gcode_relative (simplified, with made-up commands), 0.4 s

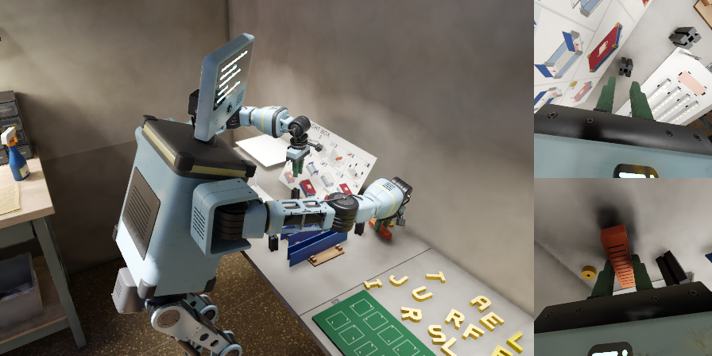R 682 -247 888, 4 25 -97, -99 15 0, 28. L 537 102 999, 2 0 -100, -92 -38 -2, 24. Base. Camera -341 -1061 1842, 46 73 -51, 85 -53 1

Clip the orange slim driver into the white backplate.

T1 G91 G1 X-21.3 Y1.3 Z59.3 A-0.3 B0.5 C-3.3 S1.1
